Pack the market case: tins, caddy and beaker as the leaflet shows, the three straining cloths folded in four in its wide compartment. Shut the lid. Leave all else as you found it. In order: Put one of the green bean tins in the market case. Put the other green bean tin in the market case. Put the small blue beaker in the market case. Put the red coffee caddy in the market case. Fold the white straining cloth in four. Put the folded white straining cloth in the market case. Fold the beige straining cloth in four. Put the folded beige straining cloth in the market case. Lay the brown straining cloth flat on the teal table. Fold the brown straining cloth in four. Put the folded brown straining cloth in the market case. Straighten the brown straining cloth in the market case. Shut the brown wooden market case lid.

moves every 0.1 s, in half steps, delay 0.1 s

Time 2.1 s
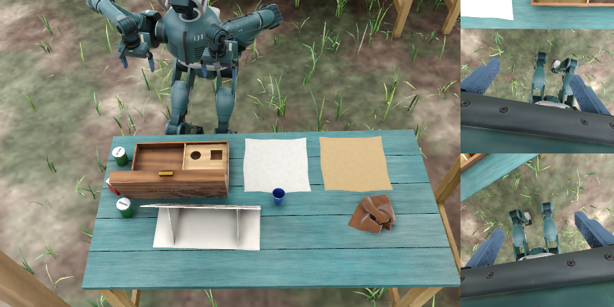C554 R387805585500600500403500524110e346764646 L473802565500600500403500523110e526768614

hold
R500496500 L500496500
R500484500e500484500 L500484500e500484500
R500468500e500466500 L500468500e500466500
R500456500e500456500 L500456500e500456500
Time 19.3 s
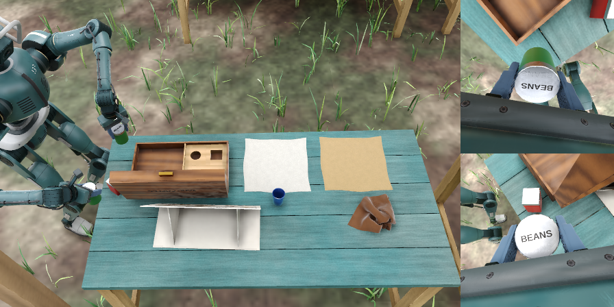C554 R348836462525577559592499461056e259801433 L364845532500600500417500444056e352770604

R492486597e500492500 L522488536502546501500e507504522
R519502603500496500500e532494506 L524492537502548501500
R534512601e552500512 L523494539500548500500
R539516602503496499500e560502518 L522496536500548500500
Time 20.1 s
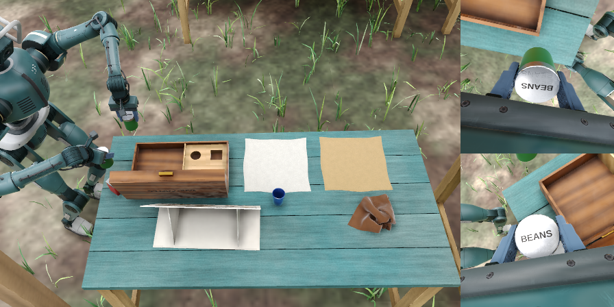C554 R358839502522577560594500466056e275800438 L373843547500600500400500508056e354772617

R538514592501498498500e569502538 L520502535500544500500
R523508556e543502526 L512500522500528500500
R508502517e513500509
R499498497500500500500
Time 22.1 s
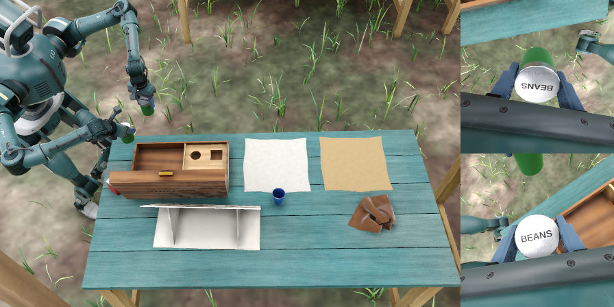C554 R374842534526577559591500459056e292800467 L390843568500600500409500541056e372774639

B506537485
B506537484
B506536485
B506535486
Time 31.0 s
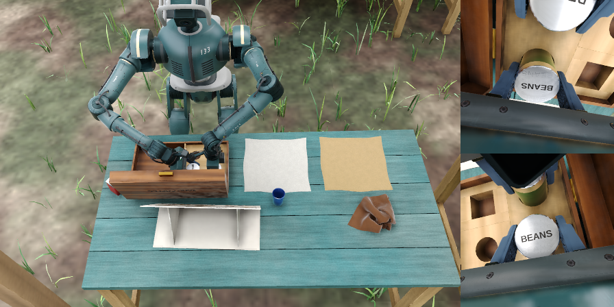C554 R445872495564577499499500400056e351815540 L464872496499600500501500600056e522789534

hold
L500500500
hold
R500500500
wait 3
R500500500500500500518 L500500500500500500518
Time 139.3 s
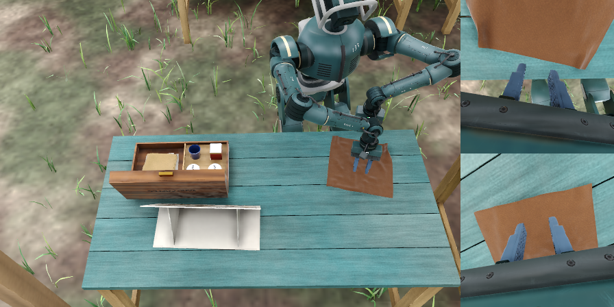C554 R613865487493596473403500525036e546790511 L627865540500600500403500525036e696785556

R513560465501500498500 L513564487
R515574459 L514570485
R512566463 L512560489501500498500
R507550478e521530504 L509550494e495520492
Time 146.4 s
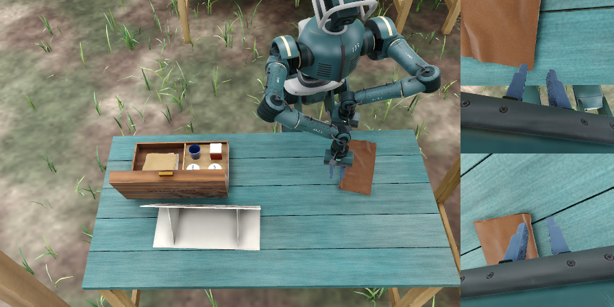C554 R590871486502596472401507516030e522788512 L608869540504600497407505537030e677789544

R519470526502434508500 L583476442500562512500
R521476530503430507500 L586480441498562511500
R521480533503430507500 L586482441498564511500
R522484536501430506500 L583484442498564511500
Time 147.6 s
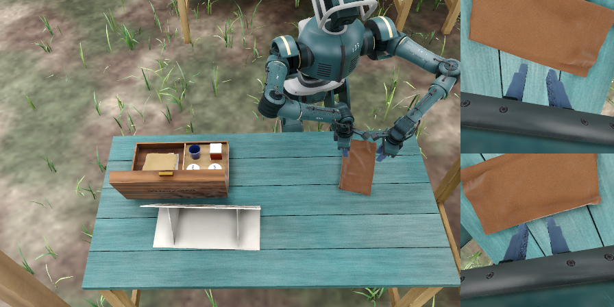C554 R604865512521598495473500404030e522786512 L634865505480598506522499598030e698797556

L500500500
R500500500
R500508500500500500510 L500508500500500500521
R501544498500502500500 L493544503499500497500
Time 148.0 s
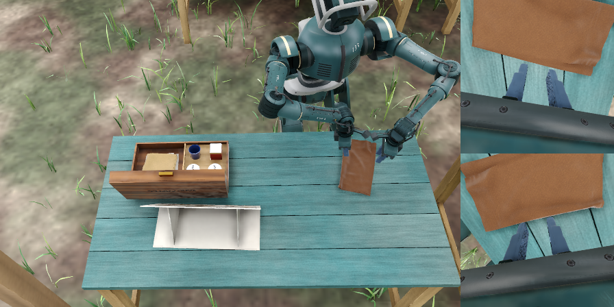C554 R604866512521598495476500403032e522786512 L634865504479598505525500597031e697798555

R502580497 L487580506
R501586498 L488586504e483536486
R501568498e520534494 L492568502
R501546498 L496546502e490524493
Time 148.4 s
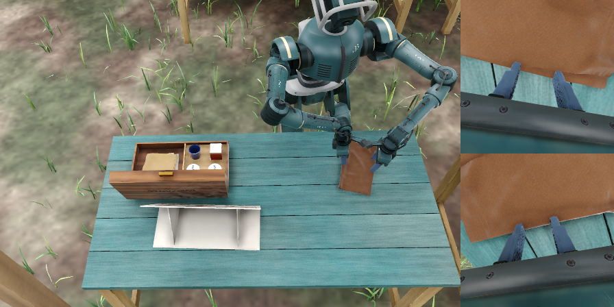C554 R604881512520598495475500403040e525794511 L632881505480598505525500597051e694804553

R500530500500500500500 L499534502
R499520502 L500520500
hold
hold
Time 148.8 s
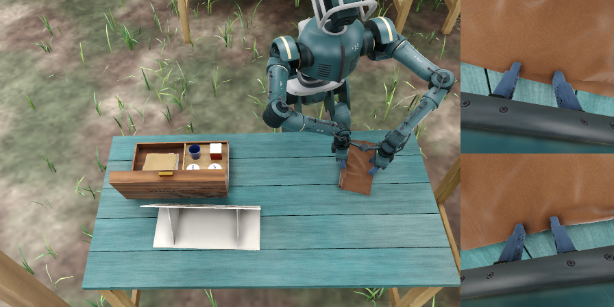C554 R604886512520598495475500403040e527798510 L631885505480598505525500597051e693807552

hold
R498504499502500501490 L502508501500500500490
R498504499502500501490 L502508501500500500490
R500504500502500501490 L500508500501500498490
R500504500500500500490 L500508500501500498490
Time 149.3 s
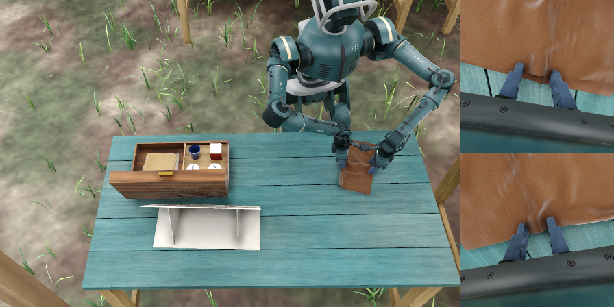C554 R604886511520598495475500403026e527798510 L631885505481598505525500597041e693807552

R500504500500500500490 L502508501502500501490
R499504502502500501490 L502508501502500501490
L502508501500500500490
R498504499500500500497 L501508503500500500490
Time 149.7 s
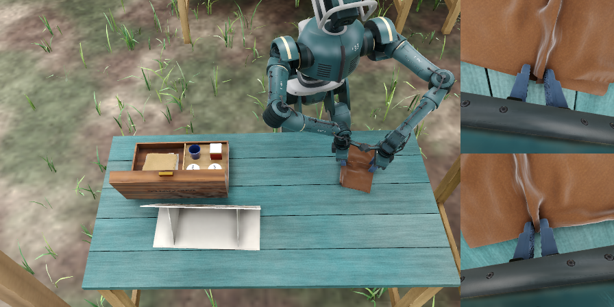C554 R604886511520598495475500403011e527798510 L631885505480598504525501597022e693807552

L501508503503500499490
R498504499500500500503 L502508501503500499495
hold
L502508501500500500500
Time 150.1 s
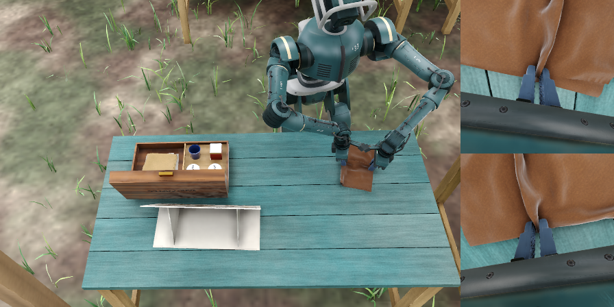C554 R604886511520598494475500403010e527798510 L631885505480598505525500597009e693808552

R499504502502502501497
hold
R498504499502500501503
hold
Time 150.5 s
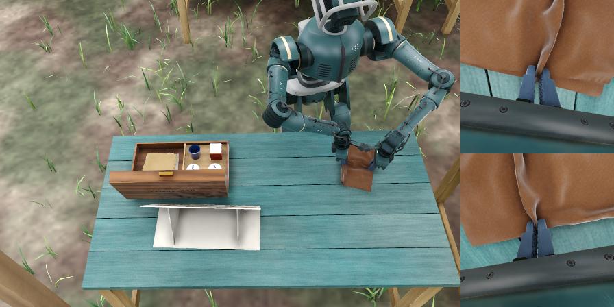C554 R604886512520598495474500403005e527798510 L631885505480598505525501597009e693808552

hold
hold
R498502499500500500495 L502506501501500498495
R498498499500500500495 L502504501
hold
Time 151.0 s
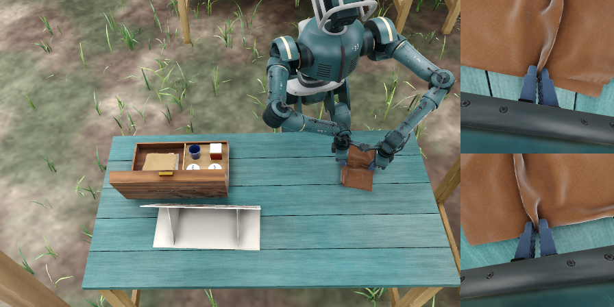C554 R604886511520598495475500403005e527798510 L631885505481598505525500597004e693807552

hold
hold
R500500500
R500500500500500500490
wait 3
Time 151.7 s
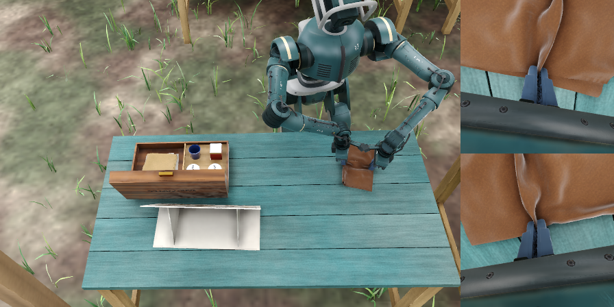C554 R604886511520598495474500403003e526798510 L631885505481598505525500597004e693807552

R500456500 L502458501
R500410500e481444507 L502412501
R497392501e483432511 L501388498
R498396496499498502500 L498392499500498500500
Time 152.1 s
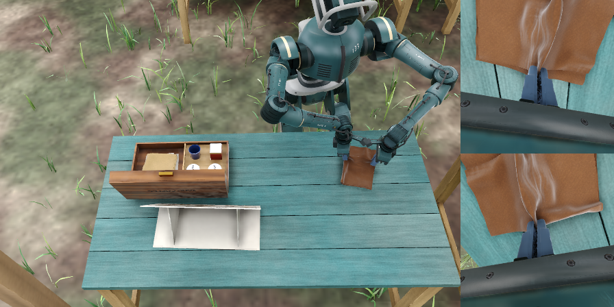C554 R604870511520598495474500403003e523788512 L631870505481598505525500597003e695800553

R500404486499492502500 L496400495500494500500
R501412477500486500500 L495408492500488500500e498452503
R500430471498478499500 L494430491499478502500
R499450468497470501500 L494452491497468501500
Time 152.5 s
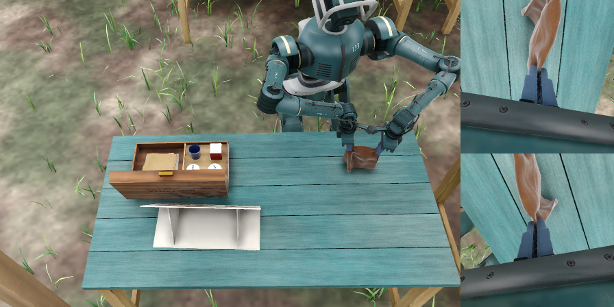C554 R604853508521598496482499402003e520782514 L631852504481598503518501598003e695792554

R500460464496464499500 L495464492496464499500
R502462461496464499500 L495464490496464499500
R500464460496464499500 L492462490496466499500
R500466457496464499500 L492462490496466499500e492470502
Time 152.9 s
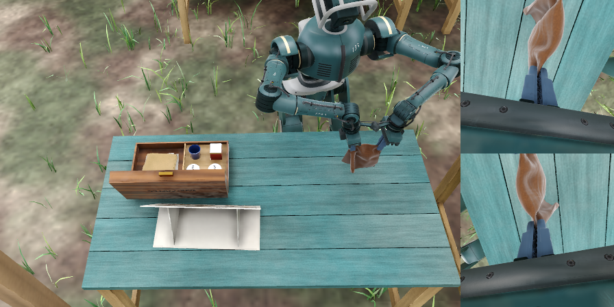C554 R604843499522598499511496401003e519781514 L629842502481598494489504599003e695785556

R500464457497464498500 L493464488498464499500e491466503
R500464457496464499500 L493464488498464499500
R500464457496464499500 L493464488496464499500
R501464458496464499500e518494498 L493464488496464499500
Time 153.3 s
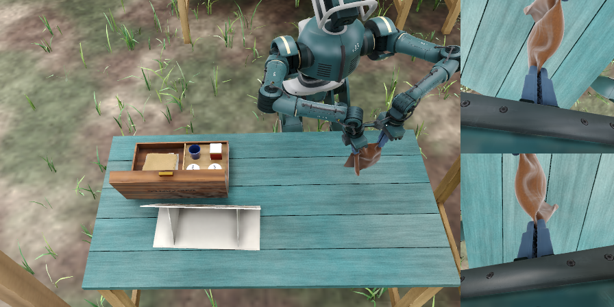C554 R604836491522598502534494406003e520781514 L628835500484598488466506594003e694780556

R501464458496464499500e520492499 L494464491496464499500
R500466460496466499500e520494499 L494466491496468499500
R499480476498480499500 L497478493498480499500
hold
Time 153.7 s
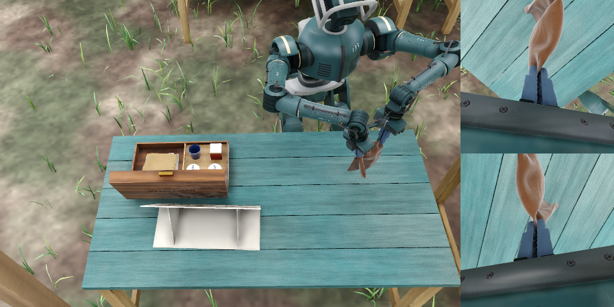C554 R604828482522597505557491418003e525780513 L627828498488598481443509582003e691773556

L500500500
hold
R500500500
R500500500500498500500
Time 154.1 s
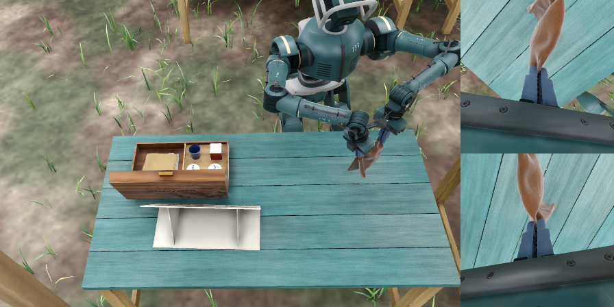C554 R604828482522597505557491418003e525780513 L627828498489598482443509582003e691773556

hold
hold
hold
hold
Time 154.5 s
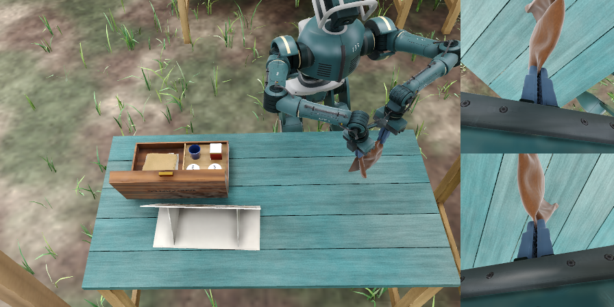C554 R604828482522597505557491418003e525780513 L627828498488598482443509582003e691773556

hold
hold
hold
hold
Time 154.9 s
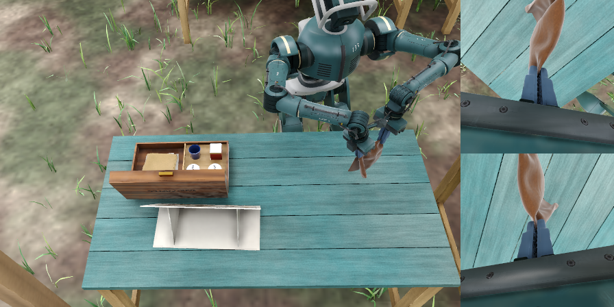C554 R604828482522597505557491418003e525780513 L627828498488598482443509582003e691773556

hold
hold
hold
hold
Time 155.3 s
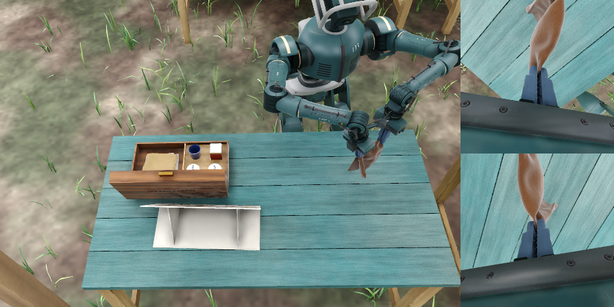C554 R604828482522597505557491418003e525780513 L627828498488598482443509582003e691773556

B500498499
B500496497
B500493495
B499490494
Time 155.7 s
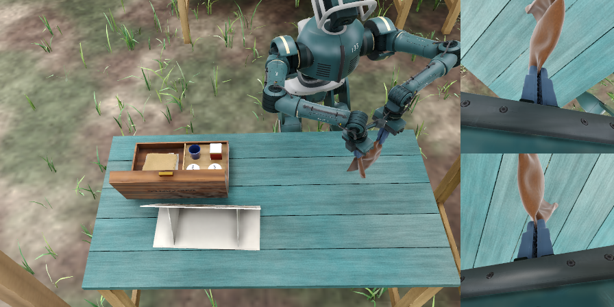C554 R602828481522597505557491418003e524780513 L625828497488598482443509582003e690773556

B499487492
B499485490
B499483488
B499481487
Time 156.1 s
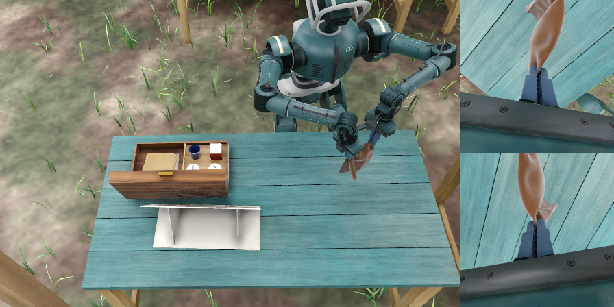C554 R592828480522597504555491417003e516780514 L616828495488598482446509583003e683773553

B498478486
B498476484
B498474482
B498472481
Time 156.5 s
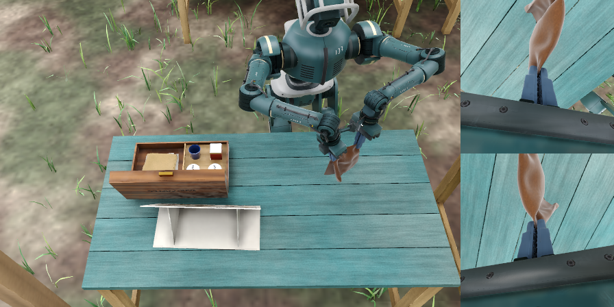C554 R577828478522597503551491414003e503780516 L601828493487598483450509586003e671773547

B498470480
B498468479
B497467478
B497465477
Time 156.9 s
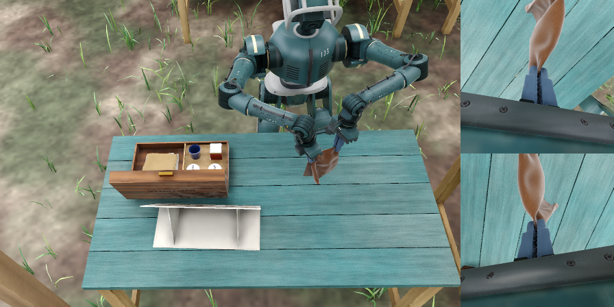C554 R555828477522597502545491411003e484780519 L580828490486598483455509589003e654773540

B497464476
B497463475
B497462475
B497461475
